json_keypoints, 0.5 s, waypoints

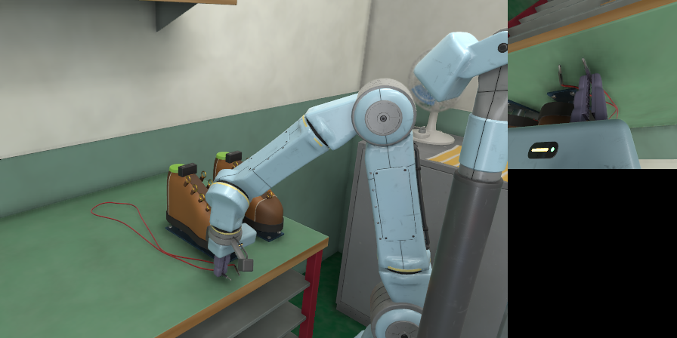R 399 174 23, 15 -1 -99, 3 100 0, 4. Base. Camera -193 708 563, 64 -68 -36, -71 -70 5
{"arm": {"points": [381.3, 174.8, 141.3, 398.6, 162.0, 22.6, 399.3, 186.2, 22.6]}, "base": [0.0, 0.0, 0.000]}

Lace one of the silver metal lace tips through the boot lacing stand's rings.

{"arm": {"points": [376.4, 174.6, 227.0, 402.0, 165.5, 109.7, 399.7, 185.3, 109.3]}, "base": [0.0, 0.3, 0.000]}
